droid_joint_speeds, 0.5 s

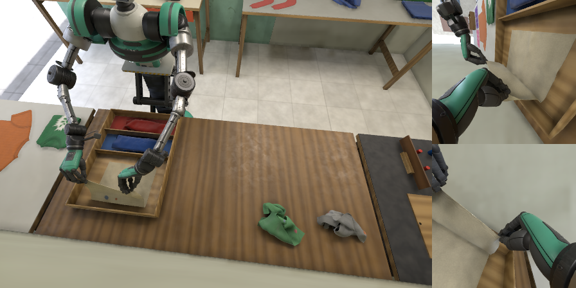R joints 54 30 -61 77 5 -34 64, 696 -109 139, 49 16 -86, 86 6 51, 0, tips 15 48 123, 23 52 126, 5 48 126, -13 47 121, -28 49 110. L joints 74 17 -66 34 109 -57 -126, 710 113 143, 65 -13 -75, 30 95 10, 0, tips 15 -48 123, 23 -54 127, 3 -50 127, -13 -47 121, -27 -49 110. Torso joints 314. Base. Camera 892 492 962, -47 -5 -88, -12 99 1

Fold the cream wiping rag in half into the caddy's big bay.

[-0.17, 0.15, -0.07, 0.31, -0.02, -0.16, 0.08, 1.00, 0.000, 0.000, 0.000, 0.000, 0.000, 0.000, 0.000, 0.000, 0.000, 0.000, 0.000, 0.000, 0.000, 0.000, 0.000, -0.09, 0.26, -0.24, 0.52, -0.13, -0.01, 0.23, 1.00, 0.000, 0.000, 0.000, 0.000, 0.000, 0.000, 0.000, 0.000, 0.000, 0.000, 0.000, 0.000, 0.000, 0.000, 0.000, 0.000, 0.000, 0.000, 0.000]
